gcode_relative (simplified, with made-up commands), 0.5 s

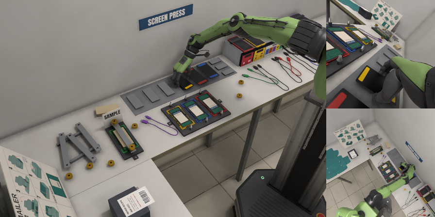R 104 -701 22, 1 1 -100, 99 -12 1, 57, tips 15 11 124, 24 83 126, 6 83 125, -10 40 63. Base. Camera 1130 159 1128, -51 -50 -70, -69 72 -1

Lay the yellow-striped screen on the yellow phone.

G91 G1 X-0.1 Y1.5 Z17.1 A0.0 B0.0 C0.0 S42.3
